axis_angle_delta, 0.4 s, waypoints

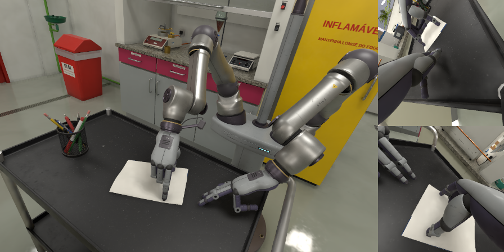R 653 -107 865, 0 0 -100, 93 36 0, 62, tips 19 -5 137, 28 111 138, 6 36 99, -11 31 88. L 597 121 840, 20 16 -97, -46 89 5, 35, tips 61 -114 82, 34 -160 103, 6 -171 110, -10 -25 88. Camera 1031 157 1340, -75 -42 -51, -54 83 11

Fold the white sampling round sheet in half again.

right position: 1.2 1.4 -0.2; rotation: 0.00 0.00 -1.00 11.4; thumb: 0.0 0.0 0.0; index: -0.1 0.0 0.0; middle: 0.0 0.0 0.0; ring: 0.0 0.0 0.0
left position: 0.0 0.0 -0.2; rotation: 0.87 0.48 -0.16 0.7; gripper: 3.4; thumb: 0.1 0.0 -0.1; index: 0.0 0.0 0.1; middle: 0.0 0.0 0.0; ring: 0.0 0.0 0.0
